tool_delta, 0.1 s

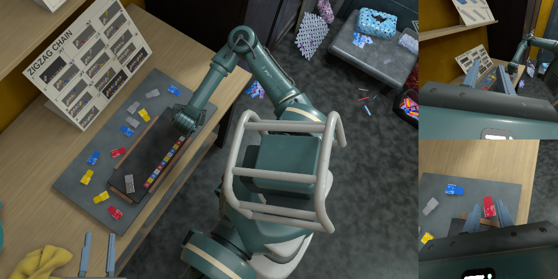R 7 1165 581, 13 77 63, 98 0 -20, 32. L -178 757 77, -2 7 100, 95 31 0, 35. Base. Camera 1229, 5 93 37, 100 -6 0

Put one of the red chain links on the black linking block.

R490498520500500500500 L500500500 B500500500
